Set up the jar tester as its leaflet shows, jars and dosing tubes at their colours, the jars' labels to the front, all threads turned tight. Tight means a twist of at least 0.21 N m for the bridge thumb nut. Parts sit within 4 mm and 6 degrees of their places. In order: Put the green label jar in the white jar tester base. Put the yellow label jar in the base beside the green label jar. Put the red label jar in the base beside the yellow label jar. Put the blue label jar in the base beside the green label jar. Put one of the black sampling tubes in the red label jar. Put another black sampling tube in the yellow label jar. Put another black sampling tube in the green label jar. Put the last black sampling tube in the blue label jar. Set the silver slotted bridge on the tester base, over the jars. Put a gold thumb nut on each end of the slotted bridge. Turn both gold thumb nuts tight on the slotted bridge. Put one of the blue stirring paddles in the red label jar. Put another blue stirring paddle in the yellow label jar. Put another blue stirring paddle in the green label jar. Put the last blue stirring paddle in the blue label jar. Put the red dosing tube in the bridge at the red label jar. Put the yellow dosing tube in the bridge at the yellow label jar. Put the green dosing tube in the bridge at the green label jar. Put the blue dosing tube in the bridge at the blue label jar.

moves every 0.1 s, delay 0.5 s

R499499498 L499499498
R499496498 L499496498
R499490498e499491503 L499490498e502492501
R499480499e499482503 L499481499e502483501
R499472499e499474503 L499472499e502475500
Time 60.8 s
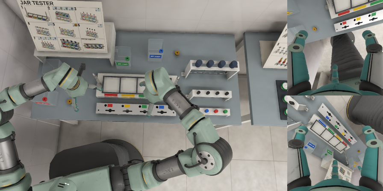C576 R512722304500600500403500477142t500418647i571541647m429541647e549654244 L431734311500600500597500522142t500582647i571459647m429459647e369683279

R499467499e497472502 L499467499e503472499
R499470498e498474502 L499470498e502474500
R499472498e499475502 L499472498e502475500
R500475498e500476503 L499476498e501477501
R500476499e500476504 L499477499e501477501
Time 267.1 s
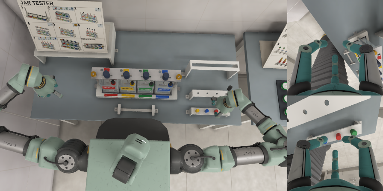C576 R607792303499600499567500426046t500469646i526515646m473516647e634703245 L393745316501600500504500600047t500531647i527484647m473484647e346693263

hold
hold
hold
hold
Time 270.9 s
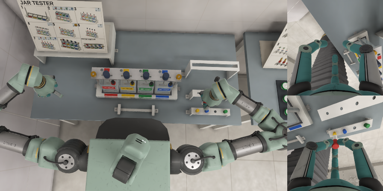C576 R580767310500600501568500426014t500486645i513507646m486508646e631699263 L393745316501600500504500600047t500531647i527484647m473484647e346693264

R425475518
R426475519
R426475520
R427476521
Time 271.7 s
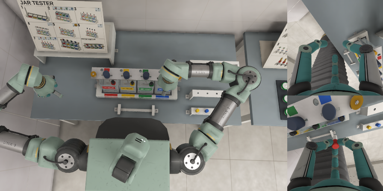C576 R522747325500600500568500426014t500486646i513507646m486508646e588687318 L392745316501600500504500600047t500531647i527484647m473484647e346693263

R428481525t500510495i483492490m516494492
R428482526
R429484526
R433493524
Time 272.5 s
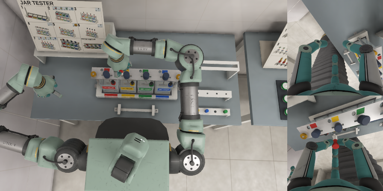C576 R470733342500600499568499426014t500486645i513507646m486508646e539677328 L392745316501600500504500600047t500531647i527484647m473484647e346693263

R497535503t500508496i485494491m513495493
R500524500t500505498i487495494m511496495
hold
hold
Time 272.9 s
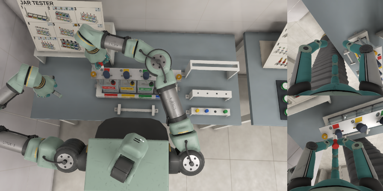C576 R447734350500600499568499426014t500486645i513507646m486508646e513678323 L392745316501600500504500600047t500531647i527484647m473484647e346693263

Ri486495493
hold
hold
hold
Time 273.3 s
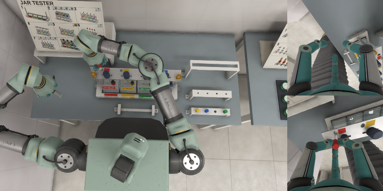C576 R444747352500600500568500426014t500486646i513507646m486508646e509686323 L393745316501600500504500600047t500531647i527484647m473484647e346693264

R503499498
R504499498
hold
hold
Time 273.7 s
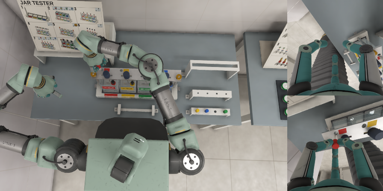C576 R444747352500600500568500426014t500486646i513508646m486508646e509686323 L392745316501600500504500600047t500531647i527484647m473484647e346693263

hold
R501500499
R501502500499501499500
R501505500
R502506500
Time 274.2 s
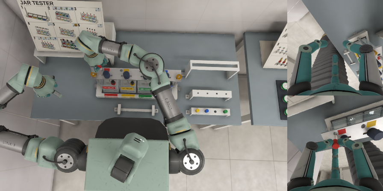C576 R445747352500600500568500426014t500486646i513508646m486508646e510686324 L392745316501600500504500600047t500531647i527484647m473484647e346693263

R502508499
R502511499
R502519498
R501525499
R501525498
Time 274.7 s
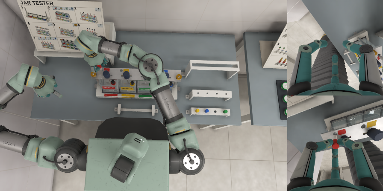C576 R444749352501600499567499426014t500486646i513508646m486508646e509687323 L392745316501600500504500600047t500531647i527484647m473484647e346693263

R501519498
R502510498
hold
hold
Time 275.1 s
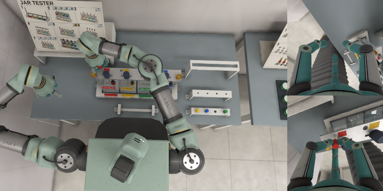C576 R445753352501600499567499426014t500486646i513508646m486508646e509690324 L392745316501600500504500600047t500531647i527484647m473484647e346693263

Rt501507497i484494492m513496494
Rt501508496i482493490m515495492
Rt501507497i486495493m512496494
R501499498t500502499i495498498m504499498
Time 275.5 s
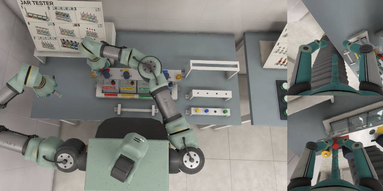C576 R445761353501600499567499426014t500486646i513507646m486508646e509695324 L392745316501600500504500600047t500531647i527484647m473484647e346693263

R501499498500499500500t500499500i501500500m499500500
Rt500498500i502501500m498501500
R501496498500500500500t500497500i503502500m497502500
R502483498t500496500i503503500m496503500
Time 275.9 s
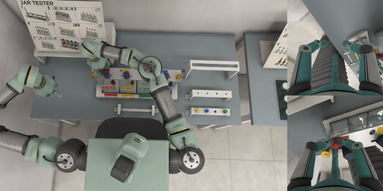C576 R445761352501600499567499426014t500486646i513507646m486508646e509695324 L392745316501600500504500600047t500531647i527484647m473484647e346693263

R504468497t500491500i507505500m494504500
R510457493
R517456487m497502501e519475504
R531464477t500498501i502501500
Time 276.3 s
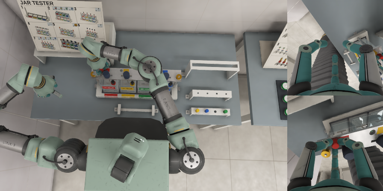C576 R445761352501600499568499426018t500484646i515508647m484509646e509695324 L392745316501600500504500600047t500531647i527484647m473484647e346693263

R544476469
R556493462
R562505459
R566515460
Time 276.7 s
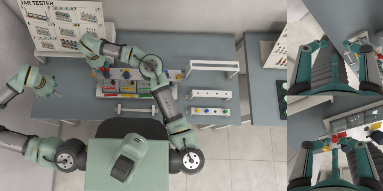C576 R446750351501600499567499426033t500475646i521512646m479512646e513686325 L392745316501600500504500600047t500531647i527484647m473484647e346693263

R568519464
R569523470e566520498
R571525475e568521493
R572527480e568523488
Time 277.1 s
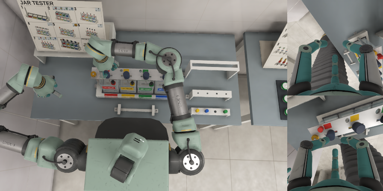C576 R462743340500600500567500426035t500474647i522513646m478513647e535683329 L392745316501600500504500600047t500531647i527484647m473484647e346693263

R572527482
R572528482
R571528482500500500500
R571527481
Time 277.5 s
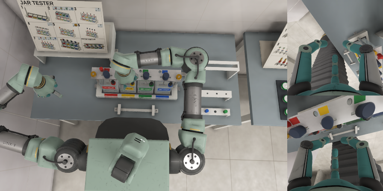C576 R483749329500600500567500426035t500474647i522513646m478513647e553687329 L392745316501600500504500600047t500531647i527484647m473484647e346693263

R570526480
R570526479
R570527479
R570527479
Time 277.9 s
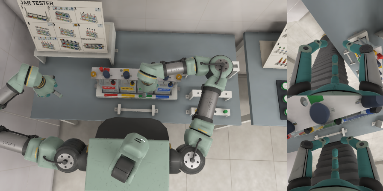C576 R512761322500600500567499426035t500474647i522513646m478513647e585696320 L392745316501600500504500600047t500531647i527484647m473484647e346693263

R571527479
R571526478
R569526479
R560527481
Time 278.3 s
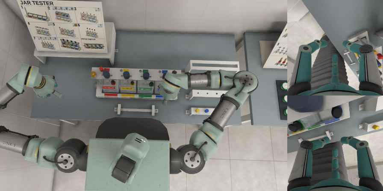C576 R538771315500600500567500426035t500474647i522513646m478513647e609701302 L392745316501600500504500600047t500531647i527484647m473484647e346693263

R549528485
R531528490
R517528495
R506528498
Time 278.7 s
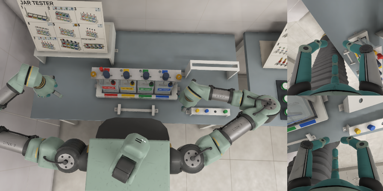C576 R560780309500600500567500426035t500474647i522513646m478513647e623704283 L393745316501600500504500600047t500531647i527484647m473484647e346693263

R502527499
R500518499
R500508498
hold
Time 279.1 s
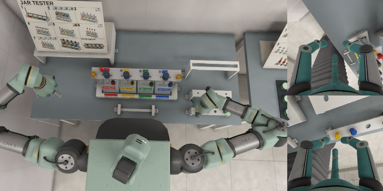C576 R579790303500600499567500426035t500474647i522513646m478513647e631705263 L393745316501600500504500600047t500531647i527484647m473484647e346693263

hold
hold
hold
hold
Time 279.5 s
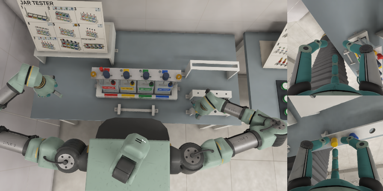C576 R581800303500600499567499426035t500474647i522513646m478513647e630709265 L393745316501600500504500600047t500531647i527484647m473484647e346693263

R499499500
R498499500
R498499500
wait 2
R500499500t500502500i499499500m502499500
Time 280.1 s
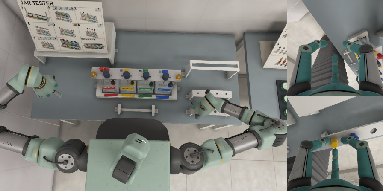C576 R581800302500600500567499426035t500474647i522513646m478513647e630709265 L393745316501600500504500600047t500531647i527484647m473484647e346693263

R500500501t500506500i496498500m505497500
R500500501501500501500
Rt500506500i496498500m505497500
Rt500506500i496498500m505497500
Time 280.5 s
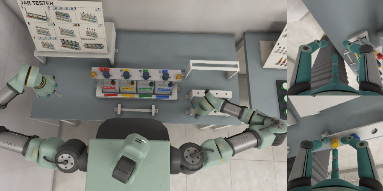C576 R580800303500600500567499426035t500474647i522513646m478513647e630709265 L393745316501600500504500600047t500531647i527484647m473484647e346693263

R500499499500500500500t500506500i496497500m505497500
Rt500506500i496497500m505497500
Rt500506500i496497500m505497500
Rt500503498i496498498m504497497
R500496499t500508495i490494494m511494493
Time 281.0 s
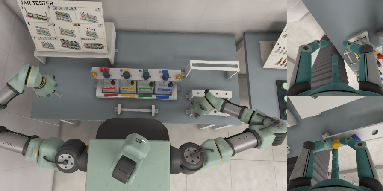C576 R580801303500600500567501426024t500481647i518511647m483510647e630709265 L393745316501600500504500600047t500531647i527484647m473484647e346693263

R500481499t500512492i484491490m516490489
R500462499t500514493m517490490
R498445500t500513494i484491491
R493438502e503478496
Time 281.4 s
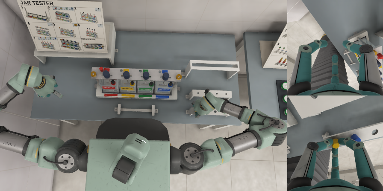C576 R580801303500600500567500426016t500486648i516509647m486508648e630709265 L393745316501600500504500600047t500531647i527484647m473484647e346693263

R480438508
R466441515
R451448522
R442454527
